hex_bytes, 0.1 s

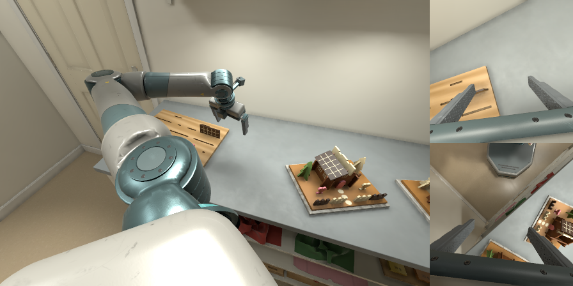R 520 304 87, 0 100 0, -36 0 93, 128. L 73 473 620, 21 90 38, 80 7 -59, 128. Base. Head 69 43. Camera 605, 0 68 73, 100 0 0

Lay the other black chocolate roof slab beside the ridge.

8008008008008008000007DE6EA82380F85F791000800800800800800
